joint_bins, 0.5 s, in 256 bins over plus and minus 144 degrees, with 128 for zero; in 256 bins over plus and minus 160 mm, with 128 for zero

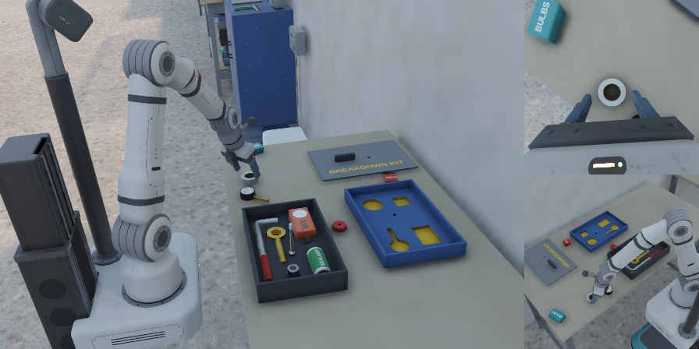R joints -55 15 123 -11 22 22, 351 393 44, 25 23 -94, 68 -73 0, 75. Torso joints 379. Base. Camera 255 -990 813, 9 86 -49, 99 -14 -7

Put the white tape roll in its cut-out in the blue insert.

128 129 128 128 128 128 173 128 128 128 128
